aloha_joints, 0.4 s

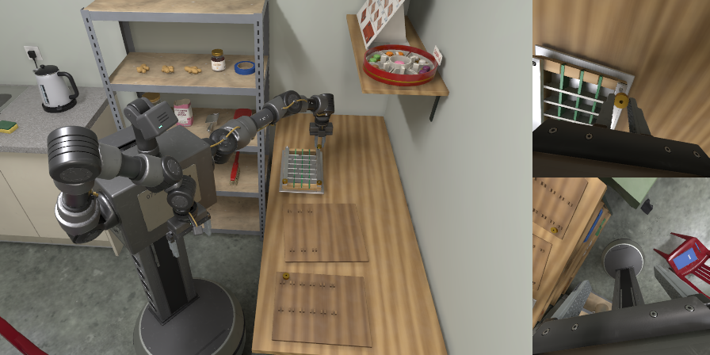R joints 154 2 -115 134 -29 33 -134, 289 -40 331, 0 0 -100, 0 -100 0, 110. L joints 59 98 -113 36 -55 44 -3, 41 893 84, 1 0 -100, 70 72 0, 23. Torso joints 735. Base. Camera 1005 -411 1268, -54 52 -66, 70 72 -1
[1.032, 1.719, -1.970, 0.633, -0.960, 0.767, -0.053, 0.21, 2.695, 0.044, -1.999, 2.340, -0.511, 0.580, -2.341, 1.00, 0.735, 0.000, 0.000, 0.000]

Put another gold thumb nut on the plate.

[1.038, 1.707, -2.060, 0.601, -0.888, 0.835, -0.016, 0.00, 2.695, 0.044, -1.999, 2.340, -0.511, 0.580, -2.341, 1.00, 0.735, 0.000, 0.000, 0.000]
